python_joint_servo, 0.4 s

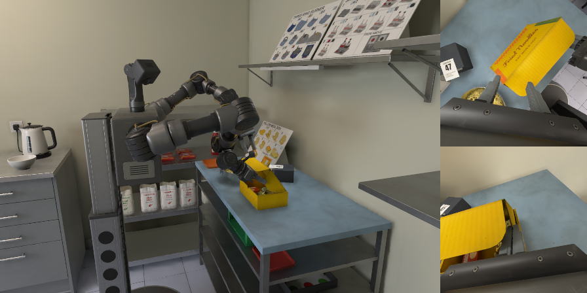R joints 107 5 -128 121 -76 -55 34, 584 -121 988, 83 2 -55, 0 -100 -3, 1. L joints 124 17 -122 100 -45 14 -63, 589 81 1086, 26 -27 -92, -85 -52 -9, 54. Torso joints 745. Base. Camera 99 -1309 1479, 23 94 -25, 97 -24 -1
right.servo_j([1.869, 0.088, -2.242, 2.113, -1.331, -0.961, 0.598])
right.gripper.move(0.001)
left.servo_j([2.157, 0.299, -2.132, 1.746, -0.783, 0.244, -1.092])
left.gripper.move(0.054)
torso.move(0.745)
base.move(0.000, 0.000, 0.000)

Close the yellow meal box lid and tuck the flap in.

right.servo_j([1.866, 0.072, -2.251, 2.112, -1.352, -0.973, 0.629])
right.gripper.move(0.000)
left.servo_j([2.091, -0.069, -2.306, 1.214, -0.811, 0.860, -1.633])
torso.move(0.746)
